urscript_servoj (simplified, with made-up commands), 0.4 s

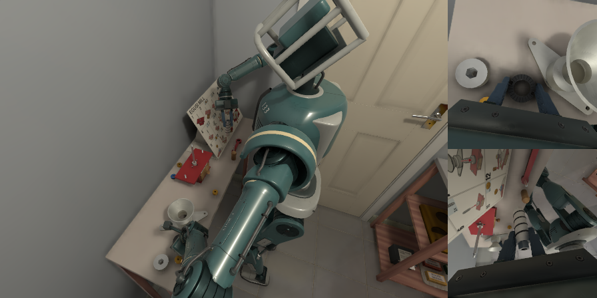R joints 97 65 -114 116 122 -65 96, 332 -192 205, -30 49 -82, -86 -52 0, 26. L joints 64 80 -122 120 4 -33 -97, 330 345 16, 49 -9 -87, -17 -99 0, 53. Torso joints 459. Base. Camera 44 593 839, 26 -67 -69, -93 -37 0
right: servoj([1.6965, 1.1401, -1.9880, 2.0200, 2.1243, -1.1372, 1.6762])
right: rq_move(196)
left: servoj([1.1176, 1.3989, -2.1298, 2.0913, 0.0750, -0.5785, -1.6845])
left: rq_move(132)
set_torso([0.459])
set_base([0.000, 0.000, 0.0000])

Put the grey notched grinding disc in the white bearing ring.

right: servoj([1.6976, 1.1419, -1.9873, 2.0213, 2.1253, -1.1384, 1.6759])
right: rq_move(214)
left: servoj([1.1978, 1.5681, -2.1084, 2.2428, 0.2538, -0.6033, -1.9132])
left: rq_move(146)
